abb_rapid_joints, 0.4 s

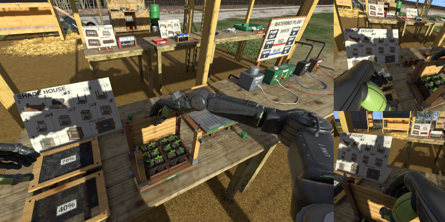R joints 69 59 -74 94 90 -31 33, 581 -197 195, 7 62 -78, 99 8 15, 31, tips 16 24 124, 21 69 125, 4 70 125, -12 69 121, -28 71 109. L joints 47 72 -31 132 80 -56 71, 419 166 310, 2 -69 -72, -100 -2 -1, 42, tips 15 -18 124, 21 -75 126, 3 -76 125, -13 -76 122, -28 -78 110. Torso joints 461. Base. Head -25 37. Camera 102 -36 624, 72 -33 -61, -42 -91 0
T_ROB_R: MoveAbsJ [68.7,58.9,-74.2,93.5,89.8,-31.2,32.7], vmax, fine, tool0;
T_ROB_R: g_MoveTo 30.6;
T_ROB_R: Set_thumb [15.6,23.9,124.0];
T_ROB_R: Set_index [21.0,69.4,125.0];
T_ROB_R: Set_middle [4.4,69.6,125.3];
T_ROB_R: Set_ring [-12.2,68.7,121.2];
T_ROB_R: Set_little [-27.8,70.7,109.3];
T_ROB_L: MoveAbsJ [46.5,72.1,-31.3,131.8,79.6,-56.4,71.1], vmax, fine, tool0;
T_ROB_L: g_MoveTo 42.4;
T_ROB_L: Set_thumb [15.0,-18.1,124.1];
T_ROB_L: Set_index [20.8,-75.3,125.6];
T_ROB_L: Set_middle [3.4,-75.7,125.3];
T_ROB_L: Set_ring [-12.6,-75.6,122.0];
T_ROB_L: Set_little [-27.9,-77.5,109.7];
Set_torso [460.9];
Set_base [0.0,0.0,0.0];
Set_head [-24.8,37.1];

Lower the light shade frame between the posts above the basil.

T_ROB_R: MoveAbsJ [70.8,59.8,-73.2,95.1,89.8,-33.8,34.4], vmax, fine, tool0;
T_ROB_R: Set_thumb [14.6,23.9,124.0];
T_ROB_R: Set_index [21.0,69.4,124.8];
T_ROB_R: Set_middle [4.4,70.0,125.2];
T_ROB_R: Set_ring [-12.1,69.8,121.2];
T_ROB_R: Set_little [-27.8,71.6,109.3];
T_ROB_L: g_MoveTo 42.3;
T_ROB_L: Set_thumb [15.1,-18.2,124.1];
T_ROB_L: Set_middle [3.5,-75.7,125.2];
T_ROB_L: Set_ring [-12.6,-76.0,121.8];
T_ROB_L: Set_little [-27.9,-77.7,109.7];
Set_base [0.1,-0.2,0.0];
